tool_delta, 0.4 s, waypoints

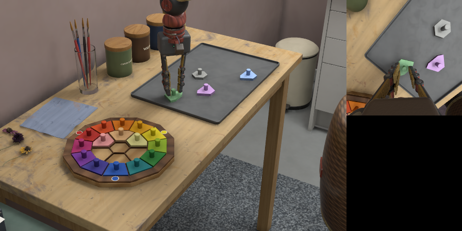R -2 827 1491, -1 100 0, 97 1 23, 27. Base. Camera 1721, 0 53 85, 100 0 0

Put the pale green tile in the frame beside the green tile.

R500500507500500500473 B500500500
